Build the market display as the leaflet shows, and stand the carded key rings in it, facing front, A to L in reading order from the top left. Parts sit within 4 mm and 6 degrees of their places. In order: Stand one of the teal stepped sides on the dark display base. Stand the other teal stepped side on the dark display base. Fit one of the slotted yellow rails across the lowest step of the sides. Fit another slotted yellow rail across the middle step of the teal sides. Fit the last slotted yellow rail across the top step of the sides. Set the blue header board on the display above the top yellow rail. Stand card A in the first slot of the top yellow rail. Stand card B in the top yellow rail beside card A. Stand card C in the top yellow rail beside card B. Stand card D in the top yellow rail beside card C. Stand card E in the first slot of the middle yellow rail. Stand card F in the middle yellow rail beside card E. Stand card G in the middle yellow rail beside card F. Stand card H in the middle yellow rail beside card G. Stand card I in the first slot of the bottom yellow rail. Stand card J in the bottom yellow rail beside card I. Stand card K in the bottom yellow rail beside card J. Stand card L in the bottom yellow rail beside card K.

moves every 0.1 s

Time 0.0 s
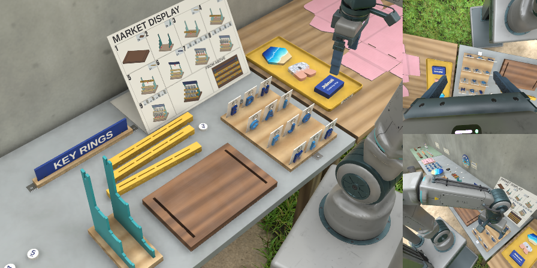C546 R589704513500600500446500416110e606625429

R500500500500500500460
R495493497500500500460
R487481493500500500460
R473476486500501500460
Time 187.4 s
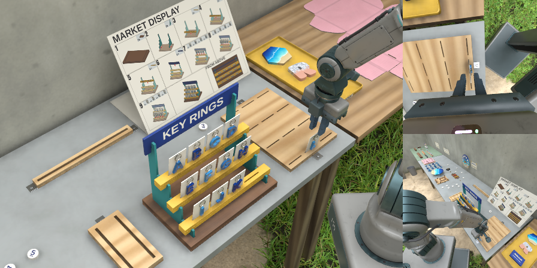C546 R578754502497600505566505425018e619630456

R500502500
R499511501
R499521502
R499522502
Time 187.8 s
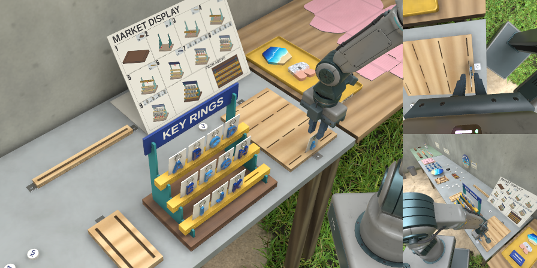C546 R578759503497600505566505425018e619631460

R499515500
R500507499
hold
hold
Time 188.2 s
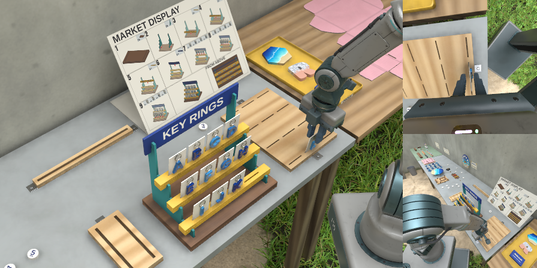C546 R578762503497600505566505425018e618633464

R500500500500500500482
hold
hold
hold
R500499500
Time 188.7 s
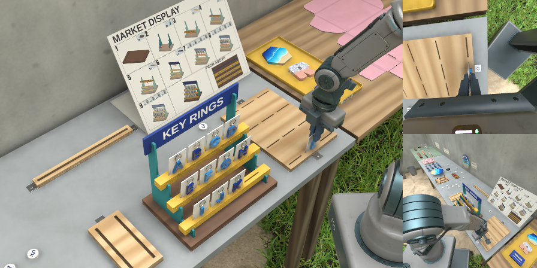C546 R578762503497600505566505425003e618633464

R500495500
R500490500
R501488499
R501486499
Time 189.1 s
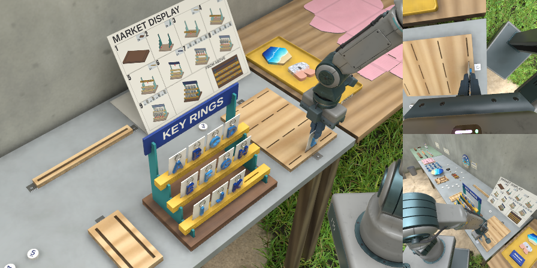C546 R578758502497600505566505425003e618632461

R500477499
R497466498500500501500
R490456492501499503500
R482456485501499504500
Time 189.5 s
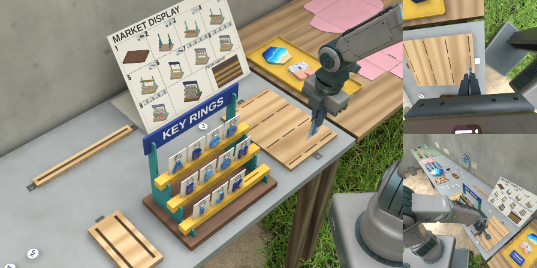C546 R576744500495600506566508425003e617627447

R470471475501500504500
R460489468500500505500
R456503464500499506500
R455509463501499506500
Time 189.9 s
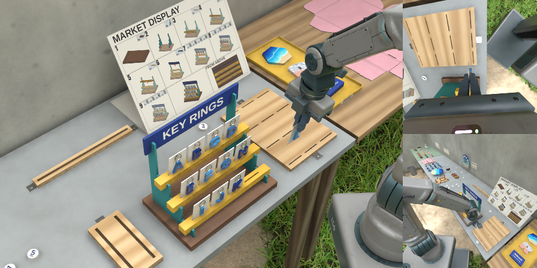C546 R561740488489599507566513426003e603623429

R456512463501500506500
R456512463501500506500
R458511465500500506500
R461511467500499505500
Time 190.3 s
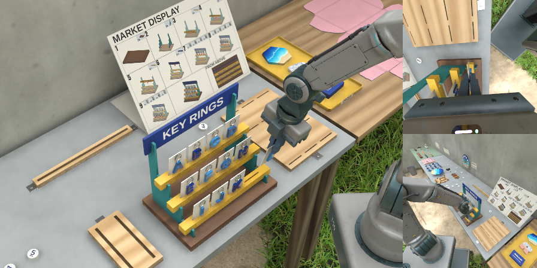C546 R545744475482598509565518426003e604624432

R468510474
R476509481
R486505489
hold
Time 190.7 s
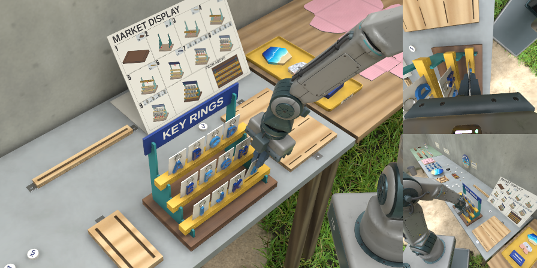C546 R535748467480598508565520427003e602625441

hold
hold
hold
R500501500
R500503500
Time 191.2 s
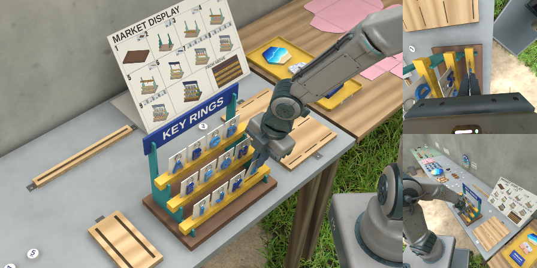C546 R535748467480598508565520426003e602625441

R500505501
R500506501
R501504499
R503502497
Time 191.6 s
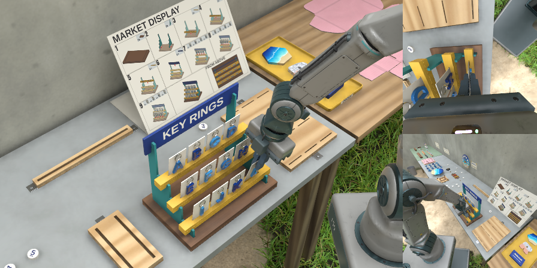C546 R535750467480598509565520427003e601626443

R502502498499500499500
R500501501497500497500
R499501504496500496500
R499501505495501495500
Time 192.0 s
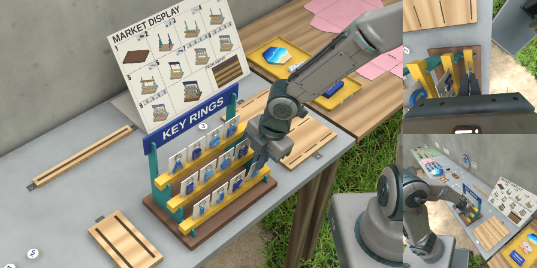C546 R535750468484599505566515426003e601626446

R499500505496501495500
R499500504497500495500
R498501502500500494500
R497502500502500493500
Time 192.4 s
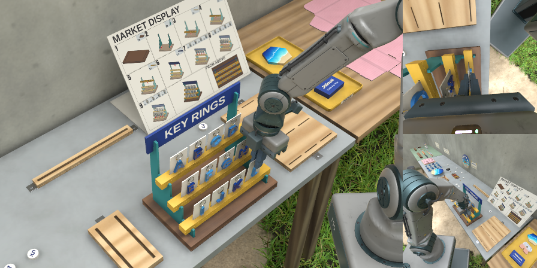C546 R535750469491600502566507425003e599628452

R496503500502501493500
R496504500502501495500
R496503500
R498503499501500499500
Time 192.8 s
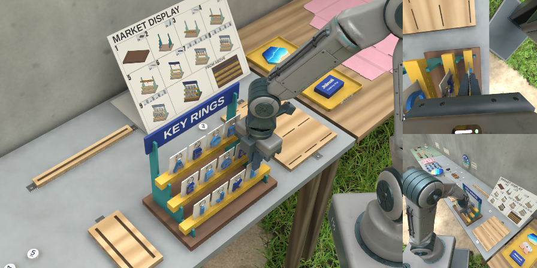C546 R533752468498600504566504425003e595630454

R499502499
hold
hold
R500500500
hold
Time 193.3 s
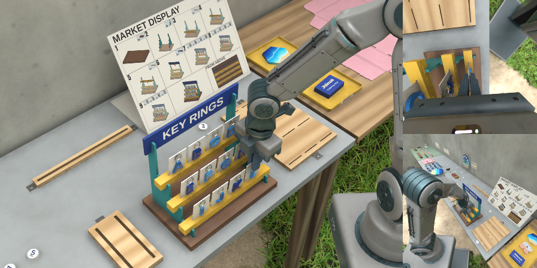C546 R533752468498600504566504425003e594630454

hold
hold
R500500500500500500515
hold
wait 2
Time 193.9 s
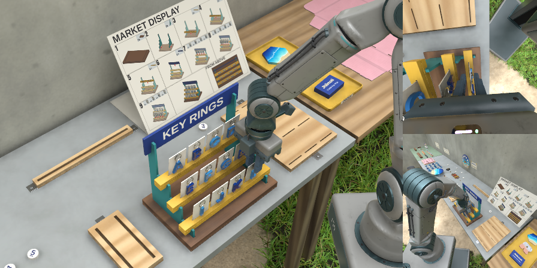C546 R533752468498600504566504425018e594630454

R500496500
R501482500
R502466499500500500522
R502456498
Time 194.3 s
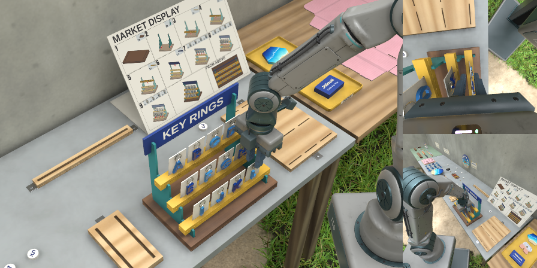C546 R534745468498600504566504425023e597627448

R501453498499500499500
R501449498498500498500
R505446495498500498500
R512450486498500498500
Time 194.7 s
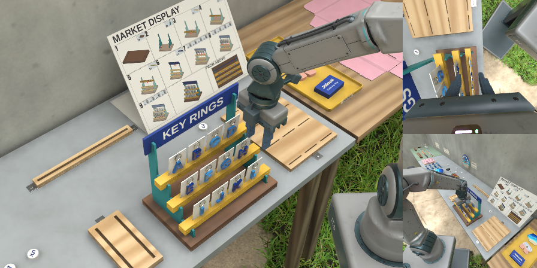C546 R535725467500600502566502424040e600623426

R518461478
R517482480499500499500
R513500486499500499500
R507507494
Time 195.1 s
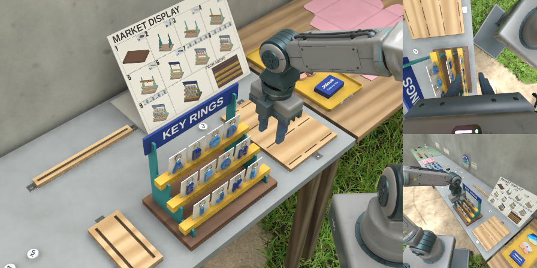C546 R541716459501600501566500425040e600625404

hold
hold
hold
hold
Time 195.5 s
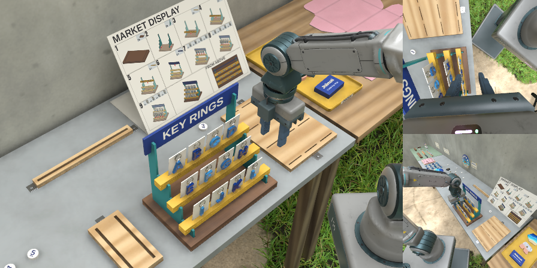C546 R541717459501600500566499425040e600625403

hold
hold
hold
hold
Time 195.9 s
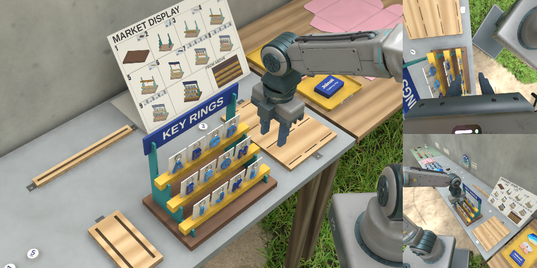C546 R541717459501600500566499425040e600625403

hold
hold
hold
hold
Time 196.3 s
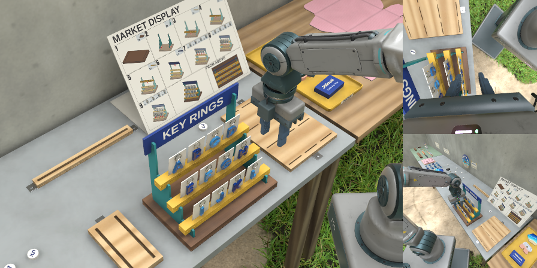C546 R541717459501600500566499425040e600625403

done
